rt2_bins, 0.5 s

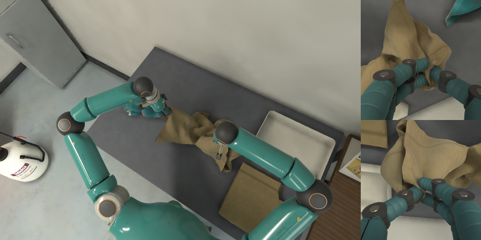R 468 -64 255, 20 1 -98, -5 100 0, 0, tips 0 -6 145, 12 4 147, -12 6 146. L 508 222 252, 12 -16 -98, 80 60 0, 0, tips 0 19 143, 12 3 145, -12 3 143. Base. Camera 171 -95 1170, 32 24 -92, 40 -91 -10

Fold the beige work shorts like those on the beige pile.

0 130 120 176 128 109 133 255 128 128 128 128 128 128 128 128 128 128 141 176 113 116 144 255 128 128 128 128 128 128 128 128 128 128 128 128
